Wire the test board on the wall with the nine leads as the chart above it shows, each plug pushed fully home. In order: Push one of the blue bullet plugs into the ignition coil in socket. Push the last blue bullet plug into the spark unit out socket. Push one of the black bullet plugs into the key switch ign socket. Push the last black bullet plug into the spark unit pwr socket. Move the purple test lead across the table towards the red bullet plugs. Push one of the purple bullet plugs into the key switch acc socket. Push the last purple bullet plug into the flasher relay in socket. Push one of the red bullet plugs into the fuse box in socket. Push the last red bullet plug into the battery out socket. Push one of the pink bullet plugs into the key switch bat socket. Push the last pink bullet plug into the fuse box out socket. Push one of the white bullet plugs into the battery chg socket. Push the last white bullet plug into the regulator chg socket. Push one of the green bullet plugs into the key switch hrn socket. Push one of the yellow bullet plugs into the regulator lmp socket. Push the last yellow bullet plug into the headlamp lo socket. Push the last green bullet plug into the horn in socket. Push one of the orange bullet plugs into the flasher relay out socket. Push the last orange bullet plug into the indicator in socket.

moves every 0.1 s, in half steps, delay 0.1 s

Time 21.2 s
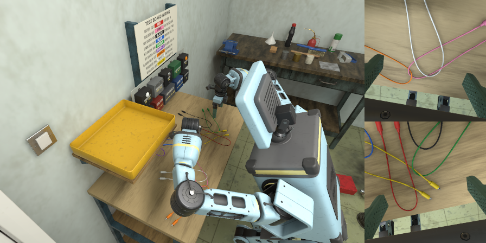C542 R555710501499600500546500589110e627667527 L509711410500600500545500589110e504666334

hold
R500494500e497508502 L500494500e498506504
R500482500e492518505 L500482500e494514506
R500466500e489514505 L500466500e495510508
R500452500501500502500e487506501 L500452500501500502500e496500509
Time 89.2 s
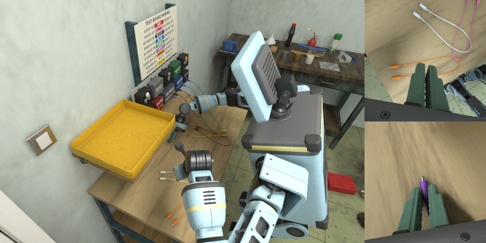C542 R482741470459571443418499558011e580689515 L503682367483590540592500539003e527659274

R516400540498522501500e537446550
R521396563498532501500e552438557
R527408576500540500500
R528416586500548500500
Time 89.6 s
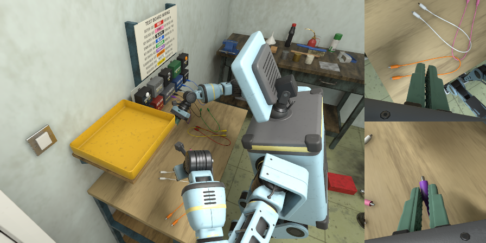C542 R486723480449571451430499571011e587679523 L503682367483590541592500539003e527659274

R532422591497552499500
R534426595497554499500
R535428596499556498500
R537430595500556500500e559452522
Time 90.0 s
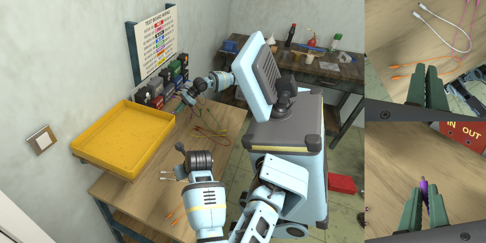C542 R493704502433571477467500595011e605666534 L503682367483590540592500539003e527659274

R538432594500556500500e556458517
R542432596499556498500e548468512
R543430598497554499500e543470508
R543432598498552501500e536470505
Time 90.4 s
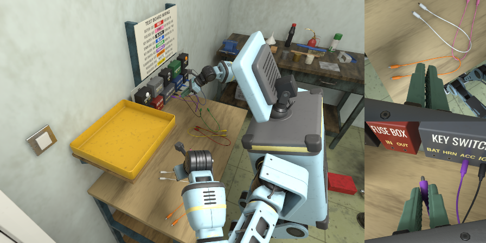C542 R501691521430571502503500600011e614659536 L503682367483590540592500539003e527659274

R542430596500550500500
R529442595502546499500
R511452588500538500500
R485482562500524500500
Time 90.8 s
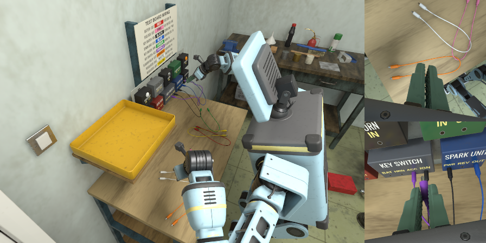C542 R509677541434571527537500593011e620654537 L503682367482590540592500539003e527659274

R466504536
R471510514
hold
hold
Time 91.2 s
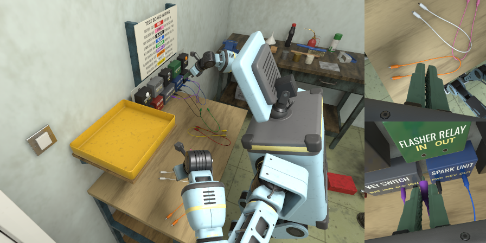C542 R504677548437571531544500590011e615654536 L502682367483590540592500539003e527659274

hold
hold
hold
R488500515
R478500526499500498500
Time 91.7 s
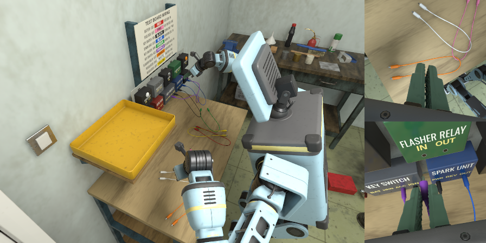C542 R504677548436571531544500590011e615654536 L503682367482590540592500539003e527659274

R473500524e471492492
R475498516e474492493
R481498512e482496495
R486500509
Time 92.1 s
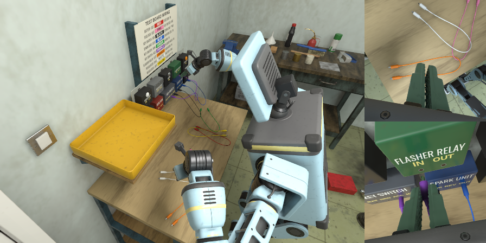C542 R498677553437571531544500590011e609653535 L503682367483590540592500539003e527659274

R486498509501500502500
R484500508
R482500509502500503500
R479500511503500505500
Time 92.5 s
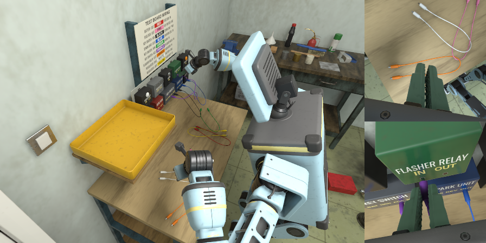C542 R496677554437572530543500590011e606653534 L503682367482590541592500539003e527659274

R474500514504500507500
R470500516504502507500
R476500515504502507500
R480502513
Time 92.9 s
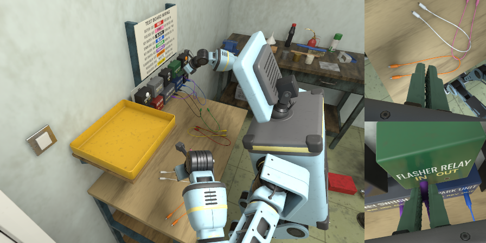C542 R494677555436571531544500590011e604653533 L503681367482590541592500539003e527659274

R489502509502500503500
R496502505500500500500
R499502503
R501502502500500500500
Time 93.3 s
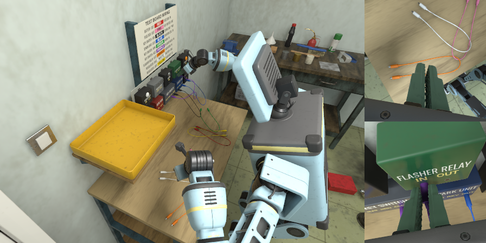C542 R494677555436570531543500590011e605653533 L503682367482590540592500539003e527659274

hold
hold
hold
R501502502499500498511
hold
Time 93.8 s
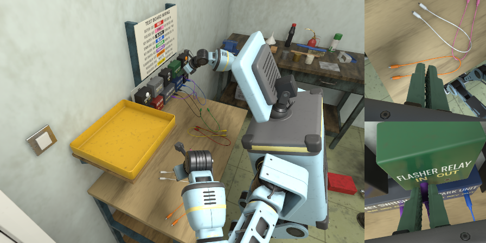C542 R494677555436570531543500590011e605653534 L503682367482590540592500539003e527659274

hold
hold
R502496496
R519484488
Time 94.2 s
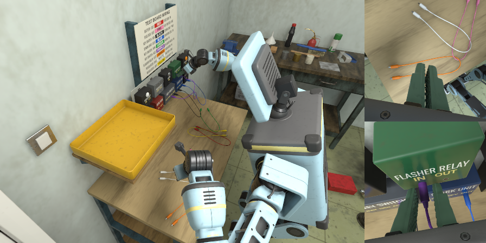C542 R495677555437571531543500590022e605653534 L503682367482590540592500539003e527659274

R540474477
R564478455499502498500e556488514
R579496431497502495509e563492514
R580524416496504493500e557500511
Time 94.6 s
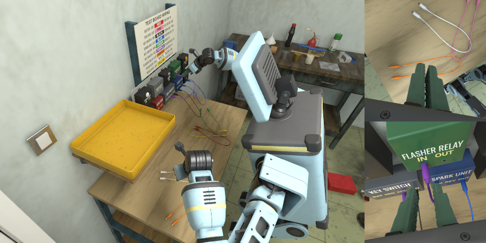C542 R505673548437571531544500590022e613651535 L503682367483590540592500539003e527659274

R573550409494504490500e543508508
R564566407494504490500
R561574409494504490500
R555580415495504492500
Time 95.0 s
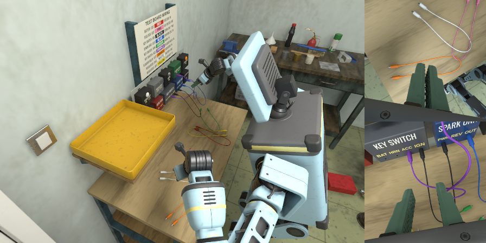C542 R521685526443576530547500588031e624654538 L503682367483590540592500539003e527659274

R551588420496502493500
R547596425e503524501
R542600431498500497500
R538606436
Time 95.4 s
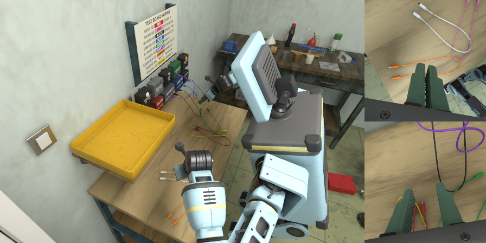C542 R531705510446579530548500588031e625660538 L503682367482590541592500539003e527659274

R532610442
R525606453
R518600465e477544493
R504584481e480534494
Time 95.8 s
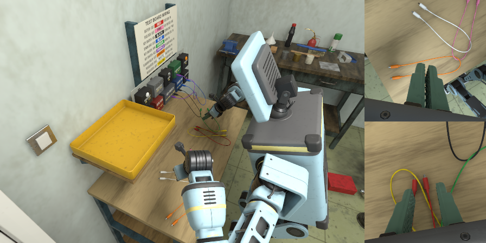C542 R537725501446579529548500587031e622668538 L503682367483590540592500539003e527659274

R492560498502500499500e482526495
R492532505e491514496
hold
hold
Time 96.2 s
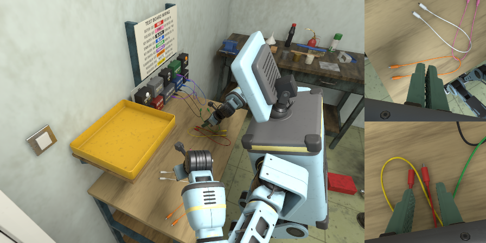C542 R536736500446579530548500587031e618674537 L503682367482590540592500539003e527659274

R500500500
R497502502
R488510507
R481518512498498501500
R476526515
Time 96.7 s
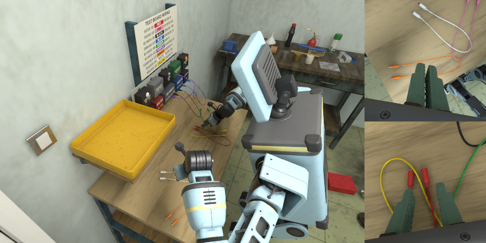C542 R535736501446579530548500588031e618674537 L503682367482590540592500539003e527659274

R475528516
R479526511
R484522508
R488518507
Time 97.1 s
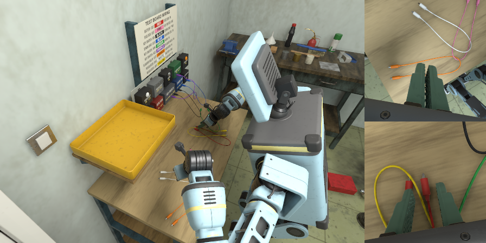C542 R529743504446579529548501588031e616677536 L503682367482590540592500539003e527659274

R490514506
hold
R497510502
R498510501502500499470
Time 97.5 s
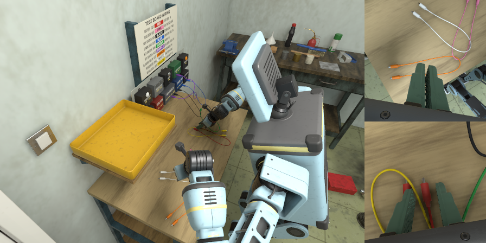C542 R528744504445579529547501588030e615677535 L503682367482590541592500539003e527659274

hold
hold
hold
hold
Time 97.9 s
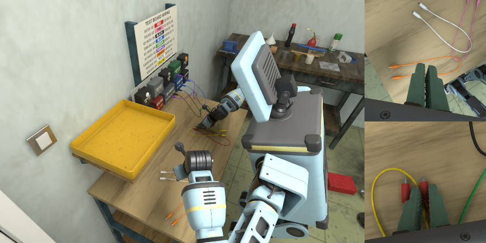C542 R528745505446579529547500588011e615678535 L503682367483590540592500539003e527659274

hold
R500500504
R502500511
R503500517
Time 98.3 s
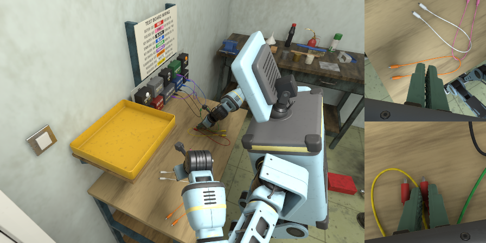C542 R528745505446579529547500588011e615678535 L503682367482590540592500539003e527659274

R503498519e509488504
R501498513500500500510
R499500506500500500507
R501502502
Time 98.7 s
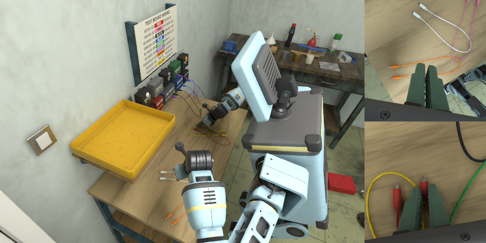C542 R528745508446579529547500588018e617676536 L503682367482590540592500539003e527659274

hold
hold
hold
hold
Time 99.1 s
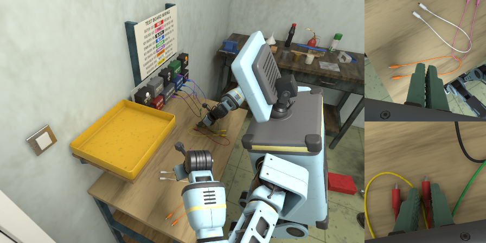C542 R528745508446579529548500588017e617676536 L503682367482590540592500539003e527659274

R498504501500512500500
R498508504500522500483
R497506502500516500500
hold
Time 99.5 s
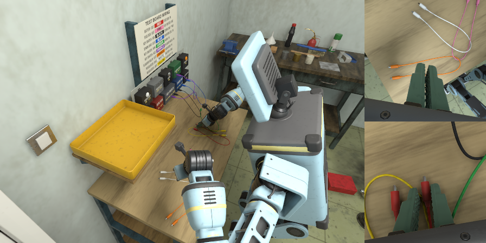C542 R528746509448579533554500584015e615678535 L503682367482590540592500539003e527659274

hold
R501496502
R500474500
R500446500
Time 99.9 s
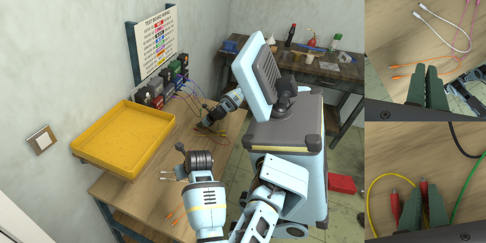C542 R528746509449579535556500583011e614678535 L503682367482590540592500539003e527659274

R500412500e511456510
R500386500e511444510
R496374498e507442507
R487378494e494448502
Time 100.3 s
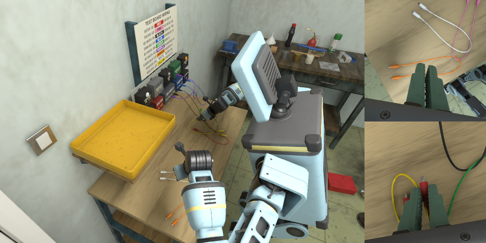C542 R528728509449579535556500583011e616670537 L503682367482590540592500539003e527659274

R460394482e459454491
R430414468500498500500e429462481
R404452457500496500500e405476470
R390484449500492500500e396490459
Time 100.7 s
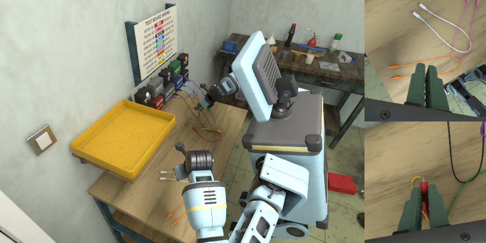C542 R520706505449579534556500583011e609660535 L503682367482590540592500539003e527659274

R385504445501488502500e399502453
R383504446499484503500e407504447
R388512457499484503500e419508447
R396514474499488503500
